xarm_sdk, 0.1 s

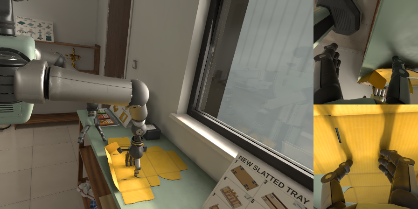R 556 -61 20, 1 1 -100, 11 99 1, 63, tips 0 -42 145, 23 42 147, 0 39 146, -23 41 147. L 416 263 31, -6 -45 -89, 99 9 -12, 126, tips 0 77 144, 23 -74 146, 0 -74 147, -23 -74 147. Base. Camera 145 -816 669, 52 80 -31, 85 -50 15
right.set_servo_cartesian([555.8, -61.0, 20.2, 179.5, 0.4, 174.0])
right.set_gripper_position(427)
right.move_thumb(0.0, -42.1, 145.0)
right.move_index(23.0, 42.2, 146.5)
right.move_middle(0.0, 38.9, 146.5)
right.move_ring(-23.0, 41.0, 146.6)
left.set_servo_cartesian([415.7, 262.6, 30.7, -172.4, 26.4, 98.7])
left.set_gripper_position(850)
left.move_thumb(0.0, 77.1, 144.3)
left.move_index(23.0, -74.1, 146.4)
left.move_middle(0.0, -74.3, 146.6)
left.move_ring(-23.0, -74.0, 146.7)
base.move(0.0, 0.0, 0.0)

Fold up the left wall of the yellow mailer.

right.set_servo_cartesian([551.8, -63.5, 0.6, 180.0, 0.5, 174.7])
right.set_gripper_position(441)
right.move_thumb(0.0, -45.1, 146.0)
right.move_index(23.0, 52.7, 147.5)
right.move_middle(0.0, 38.4, 147.0)
right.move_ring(-23.0, 40.6, 146.5)
left.set_servo_cartesian([432.7, 262.4, 25.7, -172.2, 29.2, 98.8])
left.set_gripper_position(848)
left.move_thumb(0.0, 75.6, 145.3)
left.move_index(23.0, -74.0, 147.0)
left.move_middle(0.0, -73.6, 147.1)
left.move_ring(-23.0, -73.9, 146.8)
